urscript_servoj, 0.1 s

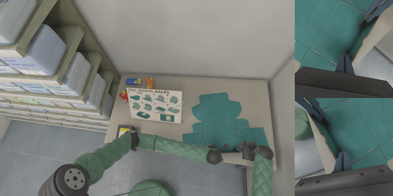R joints 46 16 -59 62 69 -75 -101, 853 -9 61, -12 37 -92, 73 66 17, 3. L joints 24 21 -50 95 11 -84 35, 732 63 61, 38 8 -92, -21 -96 -17, 3. Torso joints 938. Base. Camera 453 46 1325, 8 45 -89, 83 -53 -19
servoj([0.8021, 0.2835, -1.0379, 1.0859, 1.1985, -1.3077, -1.7601]) # right
rq_move(249) # right
servoj([0.4136, 0.3622, -0.8718, 1.6661, 0.1932, -1.4612, 0.6093]) # left
rq_move(249) # left
set_torso([0.938])
set_base([0.000, 0.000, 0.0000])

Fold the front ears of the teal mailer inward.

servoj([0.8073, 0.2780, -1.0476, 1.0768, 1.2103, -1.3262, -1.8216]) # right
rq_move(255) # right
servoj([0.4020, 0.3480, -0.8682, 1.6694, 0.1677, -1.4731, 0.6481]) # left
rq_move(255) # left
set_base([0.000, 0.000, 0.0003])
